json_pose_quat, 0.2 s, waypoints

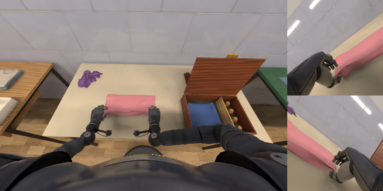R 405 -50 33, 53 -1 -85, 85 -1 53, 29, tips 15 25 124, 21 69 125, 4 69 125, -13 69 122, -28 71 109. L 411 272 33, 53 -1 -85, -85 2 -53, 29, tips 14 -25 124, 21 -69 125, 4 -69 126, -13 -69 122, -27 -71 109. Base. Head 0 57. Camera 120 0 707, 54 0 -84, 0 -100 0
{"right": {"position": [0.405, -0.050, 0.033], "rotation": [0.196, 0.686, 0.674, 0.191], "gripper": 0.029, "thumb": [0.015, 0.025, 0.124], "index": [0.021, 0.069, 0.125], "middle": [0.004, 0.069, 0.125], "ring": [-0.013, 0.069, 0.122], "little": [-0.028, 0.071, 0.109]}, "left": {"position": [0.411, 0.272, 0.033], "rotation": [0.192, -0.673, 0.686, -0.198], "gripper": 0.029, "thumb": [0.014, -0.025, 0.124], "index": [0.021, -0.069, 0.125], "middle": [0.004, -0.069, 0.126], "ring": [-0.013, -0.069, 0.122], "little": [-0.027, -0.071, 0.109]}, "base": [0.000, 0.000, 0.000], "head": [-0.001, 0.999]}

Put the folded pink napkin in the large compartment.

{"right": {"position": [0.405, -0.050, 0.034], "gripper": 0.031, "thumb": [0.015, 0.023, 0.124], "index": [0.021, 0.071, 0.125], "middle": [0.004, 0.071, 0.125], "ring": [-0.013, 0.071, 0.122], "little": [-0.028, 0.073, 0.109]}, "left": {"position": [0.410, 0.272, 0.034], "gripper": 0.031, "thumb": [0.015, -0.023, 0.124], "index": [0.021, -0.071, 0.125], "middle": [0.004, -0.071, 0.125], "ring": [-0.013, -0.071, 0.122], "little": [-0.027, -0.073, 0.109]}}
